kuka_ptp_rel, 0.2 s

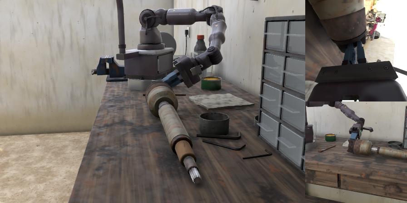R joints -3 87 -62 86 14 60 12, 230 -348 974, -76 -44 -48, -37 -32 87, 9. Camera 626 -1290 1169, -42 87 -25, 90 43 -2

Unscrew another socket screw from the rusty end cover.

GRIP(0.2)
